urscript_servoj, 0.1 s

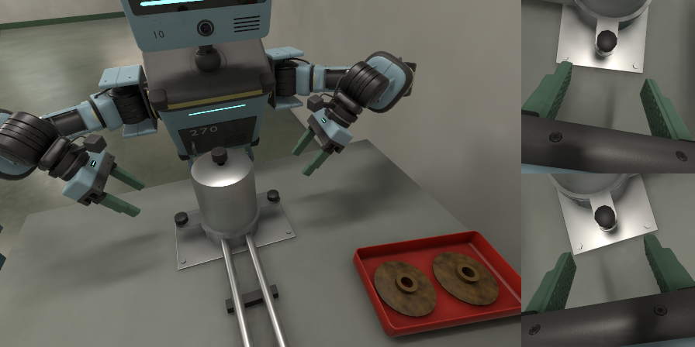R joints 123 67 -66 116 -61 81 -33, 451 -227 176, 5 57 -82, 100 -8 0, 70. L joints 131 57 -77 114 -58 77 -35, 454 159 178, -5 -57 -82, -100 8 0, 70. Torso joints 293. Base. Camera 908 -59 571, -73 18 -65, 28 96 -5
servoj([2.1420, 1.1761, -1.1597, 2.0293, -1.0607, 1.4071, -0.5764]) # right
rq_move(94) # right
servoj([2.2854, 0.9920, -1.3377, 1.9838, -1.0178, 1.3417, -0.6180]) # left
rq_move(93) # left
set_torso([0.293])
set_base([0.000, 0.000, 0.0000])

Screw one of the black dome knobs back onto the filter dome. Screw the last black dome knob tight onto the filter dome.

servoj([2.1735, 1.1834, -1.1166, 1.9240, -0.9828, 1.5370, -0.6920]) # right
servoj([2.3305, 1.0571, -1.2966, 1.9739, -0.9781, 1.4046, -0.5836]) # left
set_base([0.000, 0.000, 0.0001])
